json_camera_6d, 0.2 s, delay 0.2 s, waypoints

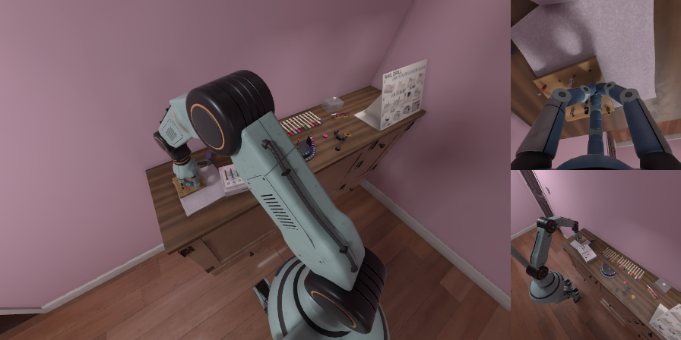R -260 56 724, 0 62 79, -29 75 -59, 0, tips 0 -7 146, 7 4 146, -5 3 146. Base. Head -31 52. Camera 645, 0 -62 -78
{"arm": {"position": [-0.260, 0.056, 0.724], "rotation": [0.957, 0.228, -0.181, -0.291, 0.751, -0.592], "gripper": 0.000, "thumb": [0.000, -0.007, 0.146], "index": [0.007, 0.004, 0.146], "middle": [-0.005, 0.003, 0.146]}, "base": [0.000, 0.000, 0.000], "head": [-0.548, 0.899]}

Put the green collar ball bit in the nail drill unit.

{"arm": {"position": [-0.256, 0.017, 0.674], "rotation": [0.955, 0.235, -0.183, -0.298, 0.747, -0.594], "gripper": 0.000, "thumb": [0.000, 0.000, 0.142], "index": [-0.003, -0.001, 0.140], "middle": [0.006, -0.003, 0.139]}, "base": [0.000, 0.000, 0.000], "head": [-0.548, 0.900]}
